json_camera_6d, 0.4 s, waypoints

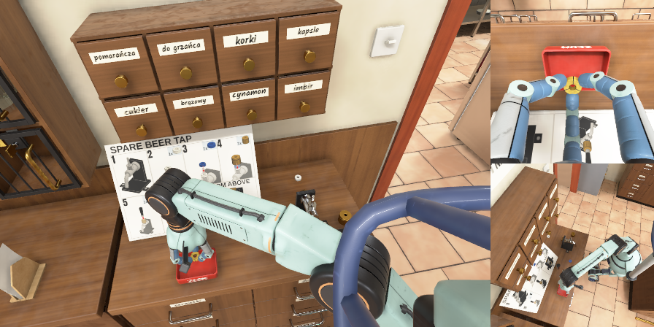R -130 237 722, 6 72 69, -93 -22 31, 18, tips 0 -17 146, 15 9 146, -15 9 146. Base. Camera 746, -6 -72 -69
{"arm": {"position": [-0.130, 0.237, 0.722], "rotation": [-0.370, 0.662, -0.652, -0.927, -0.215, 0.308], "gripper": 0.018, "thumb": [0.000, -0.017, 0.146], "index": [0.015, 0.009, 0.146], "middle": [-0.015, 0.009, 0.146]}, "base": [0.000, 0.000, 0.000]}

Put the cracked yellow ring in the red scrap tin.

{"arm": {"position": [-0.133, 0.264, 0.743], "rotation": [-0.363, 0.666, -0.652, -0.930, -0.212, 0.301], "gripper": 0.005, "thumb": [0.000, -0.011, 0.144], "index": [0.009, 0.005, 0.144], "middle": [-0.008, 0.005, 0.143]}, "base": [0.000, 0.000, 0.000]}
